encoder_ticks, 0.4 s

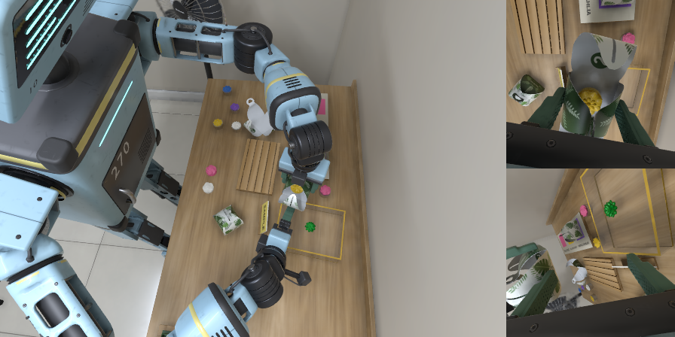R joints 69 44 -71 96 -76 43 -138, 502 -89 967, 17 80 -58, -11 -57 -82, 100. L joints 98 10 -86 72 -95 91 -40, 522 21 1016, 0 -1 -100, 98 -21 0, 70. Torso joints 500. Base. Camera 482 -328 1735, -11 46 -88, 98 18 -3
2833,2553,1246,3139,1180,2541,481,100,3159,2161,1065,2872,969,3084,1597,70,500,0,0,2048

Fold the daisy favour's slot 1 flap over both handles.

2855,2515,1233,3132,1146,2535,532,100,3159,2161,1065,2872,969,3084,1597,68,500,0,0,2048
